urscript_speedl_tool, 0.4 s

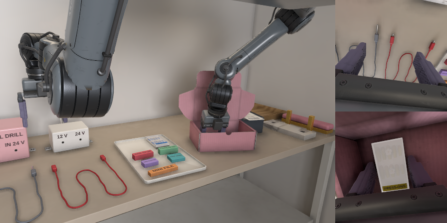R 180 357 936, -4 94 34, 99 0 14, 63. L -351 225 705, 0 100 0, 86 0 51, 94. Base. Camera 380, 1 26 97, 100 -3 0

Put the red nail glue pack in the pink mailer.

speedl(in_tool([0.029, -0.001, -0.129, 0.01, 0.00, -0.02]), a=5) # right
rq_move(83) # right
speedl(in_tool([0.000, 0.000, 0.000, 0.00, 0.00, 0.00]), a=5) # left
rq_move(0) # left
set_base([0.000, 0.000, 0.000])
